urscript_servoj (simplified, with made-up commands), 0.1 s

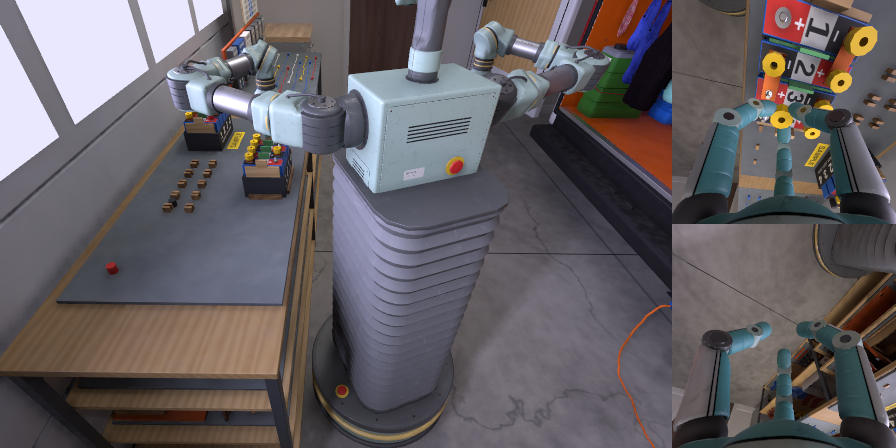R joints 117 85 -105 126 -123 122 108, 329 -422 232, 0 0 -100, 33 94 0, 34, tips 0 -25 146, 22 12 147, -22 12 147. L joints 94 47 -90 104 -124 112 134, 493 249 193, 1 0 -100, -39 92 0, 20, tips 0 14 146, 16 -9 146, -18 -10 146. Torso joints 380. Base. Camera -640 439 729, 72 -27 -64, -35 -94 1
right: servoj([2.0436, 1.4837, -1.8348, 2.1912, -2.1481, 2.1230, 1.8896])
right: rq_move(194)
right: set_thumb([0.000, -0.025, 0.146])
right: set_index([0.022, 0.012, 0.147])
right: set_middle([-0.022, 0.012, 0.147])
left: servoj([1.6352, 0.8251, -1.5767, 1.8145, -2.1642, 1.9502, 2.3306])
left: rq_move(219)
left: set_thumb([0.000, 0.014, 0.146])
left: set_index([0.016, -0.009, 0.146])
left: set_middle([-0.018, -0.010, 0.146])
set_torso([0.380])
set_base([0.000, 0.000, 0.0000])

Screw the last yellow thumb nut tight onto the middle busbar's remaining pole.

right: servoj([2.0440, 1.4840, -1.8345, 2.1920, -2.1481, 2.1232, 1.8901])
right: rq_move(193)
right: set_index([0.022, 0.013, 0.147])
right: set_middle([-0.022, 0.013, 0.147])
left: servoj([1.5982, 0.8004, -1.5471, 1.8572, -2.1900, 1.9642, 2.5316])
left: rq_move(245)
left: set_thumb([0.000, 0.008, 0.143])
left: set_index([0.005, -0.004, 0.141])
left: set_middle([-0.007, -0.005, 0.141])
set_base([0.000, 0.000, -0.0002])
